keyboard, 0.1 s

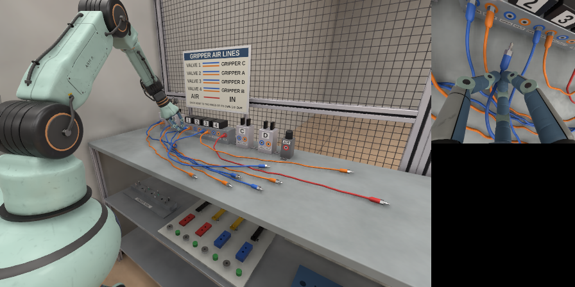R -192 284 1021, 38 89 26, 61 -4 -79, 0, tips 0 -14 147, 7 1 149, -3 1 148. Base. Camera 366, -1 34 94, 100 2 0

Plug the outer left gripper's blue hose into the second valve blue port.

> d5 f7 w8 q1 z43
